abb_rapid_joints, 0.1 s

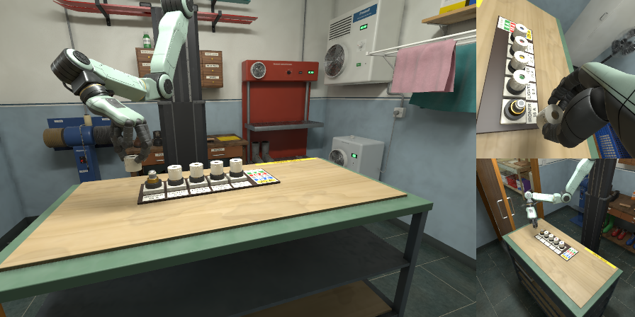R joints 36 25 78 38 -102 -86, 574 -207 145, 0 -1 -100, 53 85 -1, 33, tips 20 30 148, 31 81 150, 8 83 150, -14 52 68. Torso joints 835. Base. Camera 1236 -121 300, -91 31 -27, 32 95 -2
MoveAbsJ [35.7,25.0,77.6,37.5,-102.0,-85.7], vmax, fine, tool0;
g_MoveTo 33.3;
Set_thumb [19.8,29.9,148.2];
Set_index [30.8,81.4,149.9];
Set_middle [8.0,83.1,149.5];
Set_ring [-14.2,52.1,67.6];
Set_torso [835.1];
Set_base [0.0,0.0,0.0];

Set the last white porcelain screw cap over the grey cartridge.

MoveAbsJ [34.7,21.3,82.6,38.3,-106.6,-89.1], vmax, fine, tool0;
g_MoveTo 18.6;
Set_thumb [20.7,45.1,144.7];
Set_index [29.6,74.0,148.4];
Set_middle [8.0,75.6,147.3];
Set_ring [-14.3,52.3,67.6];
Set_base [-0.1,0.0,0.0];
